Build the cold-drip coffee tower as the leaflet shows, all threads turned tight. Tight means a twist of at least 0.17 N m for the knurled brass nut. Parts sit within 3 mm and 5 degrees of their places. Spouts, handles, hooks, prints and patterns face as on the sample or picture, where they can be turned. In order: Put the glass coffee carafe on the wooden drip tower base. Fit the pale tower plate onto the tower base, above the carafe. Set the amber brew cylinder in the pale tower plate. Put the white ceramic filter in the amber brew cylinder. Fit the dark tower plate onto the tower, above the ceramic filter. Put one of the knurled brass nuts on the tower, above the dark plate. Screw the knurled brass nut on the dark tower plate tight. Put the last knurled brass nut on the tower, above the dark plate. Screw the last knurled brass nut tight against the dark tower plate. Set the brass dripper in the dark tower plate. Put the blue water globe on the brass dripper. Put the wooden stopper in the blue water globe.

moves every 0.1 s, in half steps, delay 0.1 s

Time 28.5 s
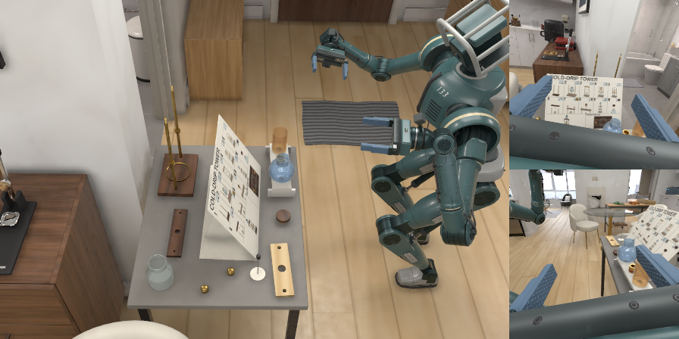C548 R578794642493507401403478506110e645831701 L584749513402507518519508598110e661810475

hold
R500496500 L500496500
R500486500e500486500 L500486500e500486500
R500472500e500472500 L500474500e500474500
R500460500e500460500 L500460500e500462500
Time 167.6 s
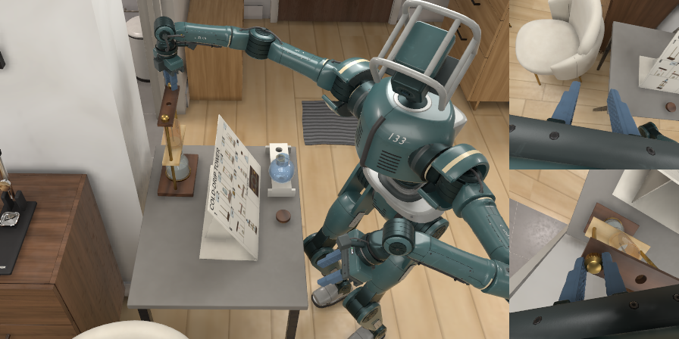C548 R438771590500600499555499417024e511732598 L547758404435576505506499600039e652738388

hold
hold
hold
R500500500500454500500
R500500500500410500500
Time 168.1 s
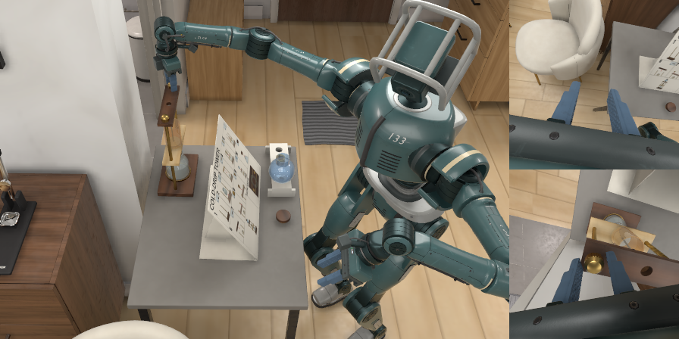C548 R438771590500600499545499411034e511732598 L547758404435576505506499600039e652738388

R500500500500390500500
R500500500500388500500
R500500500500388500500
R500500500500388500500
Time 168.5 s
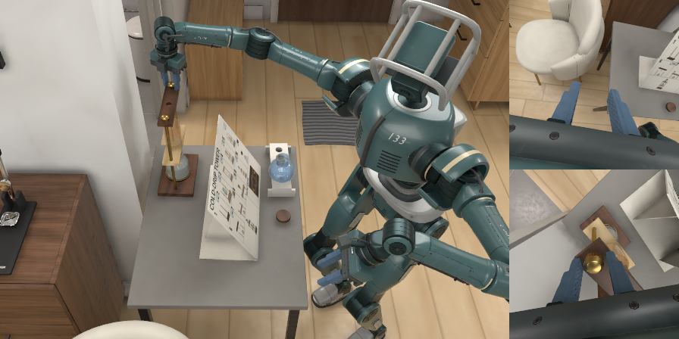C548 R438771590500600499593500463034e511733598 L547758404435576505506499600039e652738388

R500500500500388500500
R500500500500390500500e500492500
R500500500500390500500
R500500500500390500500
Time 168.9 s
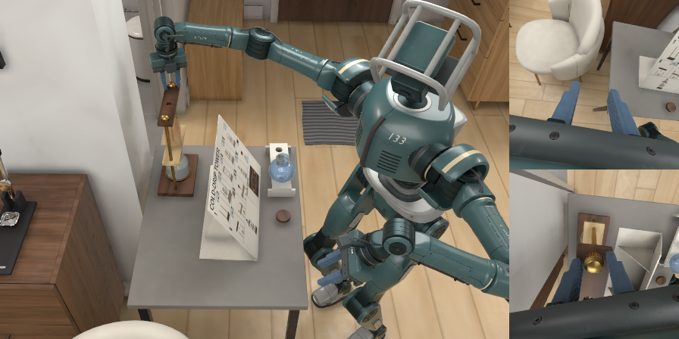C548 R438771590500600500591500542034e511732598 L547758404435576505506499600039e652738388

R500500500500386500500
R500500500500388500500
R500500500500388500500
R500500500500388500500
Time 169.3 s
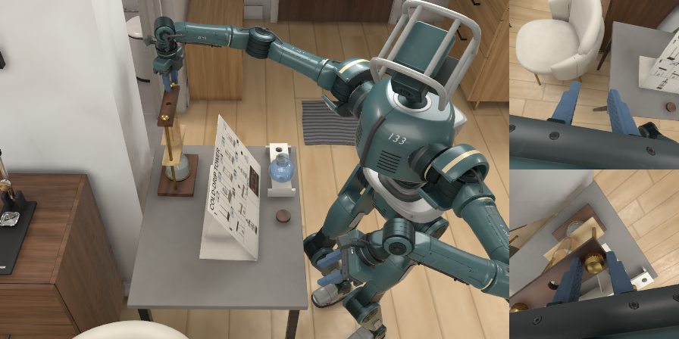C548 R438771590500600500532500595034e511732599 L547758404435576505506499600039e652738388

R500500500500388500500
R500500500500388500500
R500500500500388500500
R500500500500388500500
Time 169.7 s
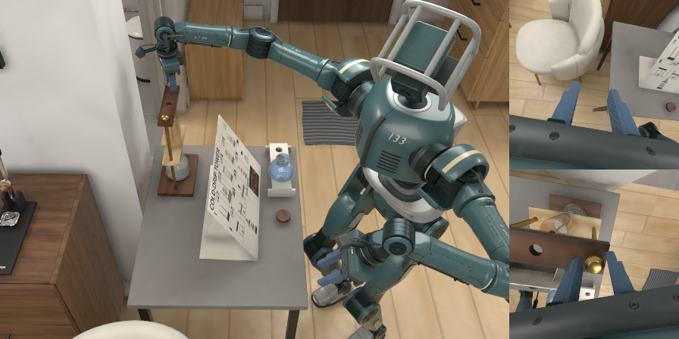C548 R438771590500600500454500589034e511732599 L547758404435576505506499600039e652738388

R500500500500390500500
R500500500500390500500
R500500500500388500500
R500500500500388500500
